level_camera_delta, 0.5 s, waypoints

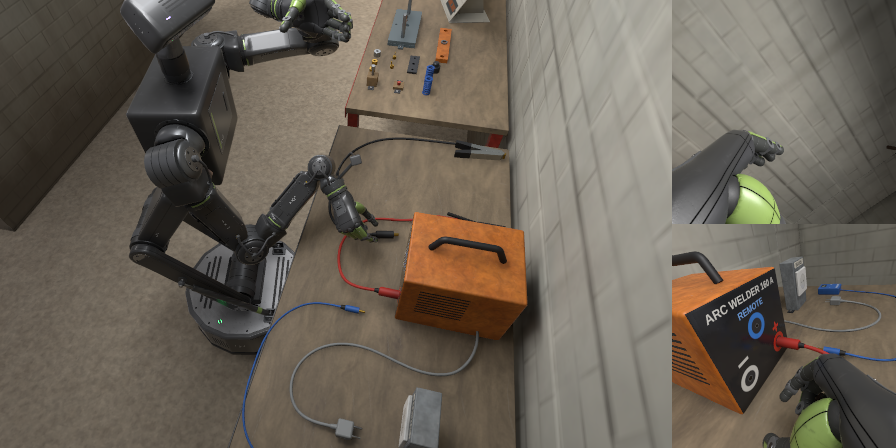R 96 918 661, 71 71 -6, -8 0 -100, 23, tips 15 20 124, 16 73 125, 6 43 74, -10 40 66, -22 39 59. L -43 408 780, 6 -9 -99, -100 6 -7, 96, tips 15 12 123, 21 -106 124, 4 -106 125, -13 -107 122, -28 -104 102. Camera 1848, -1 80 60, 100 1 0

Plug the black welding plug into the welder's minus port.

R498518539499495497499t500500500i500500500m500500499r500500500l500500500 L500500500500500500500
